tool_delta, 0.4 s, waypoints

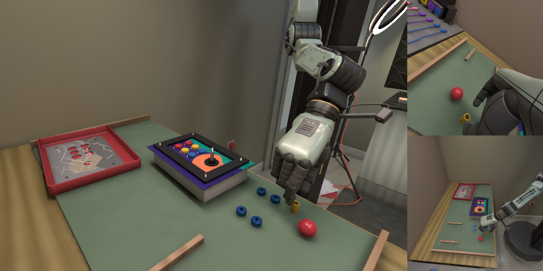R 209 305 393, 0 100 0, -76 0 -65, 23, tips 20 26 148, 20 86 150, 8 52 89, -13 48 80. Base. Camera 1166, 1 41 91, 100 -3 0

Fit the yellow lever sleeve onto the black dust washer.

R500500502t500500500i500500500m500500500r500500500 B500500500
